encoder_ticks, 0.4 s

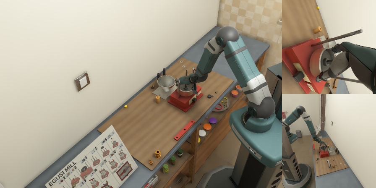R joints 82 41 121 -24 -36, 128 -520 126, -32 -22 -92, 59 -81 -1, 96, tips 17 -7 124, 21 110 122, 4 108 124. Torso joints 739. Base. Camera 809 574 1378, -23 -67 -71, -91 40 -8
2978,2518,3426,1770,1640,96,17,-7,124,21,110,122,4,108,124,739,0,0,2048

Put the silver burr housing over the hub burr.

2978,2533,3424,1757,1640,87,17,20,125,20,92,127,4,94,125,739,0,0,2048
